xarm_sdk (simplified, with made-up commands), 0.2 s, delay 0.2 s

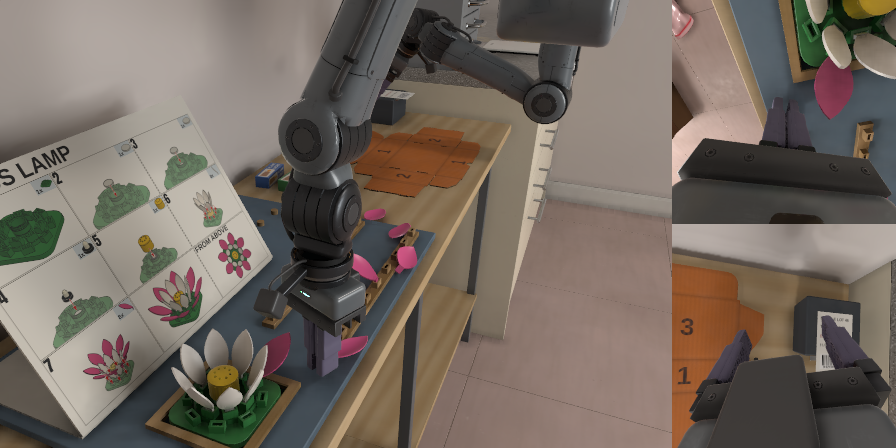R 494 -309 133, 60 -11 -79, 27 -90 33, 94. L 121 645 40, 1 1 -100, 95 -31 0, 7. Base. Camera -158 1121 512, 43 -78 -46, -88 -48 0
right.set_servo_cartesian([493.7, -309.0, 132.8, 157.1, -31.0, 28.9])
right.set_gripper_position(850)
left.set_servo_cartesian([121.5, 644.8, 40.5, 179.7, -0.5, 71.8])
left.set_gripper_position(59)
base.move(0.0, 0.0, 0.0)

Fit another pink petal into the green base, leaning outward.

right.set_servo_cartesian([493.7, -309.2, 132.9, 157.1, -31.0, 28.9])
left.set_servo_cartesian([144.7, 627.7, 48.7, 180.1, -0.3, 88.0])
left.set_gripper_position(44)
base.move(-0.1, 0.0, 0.0)
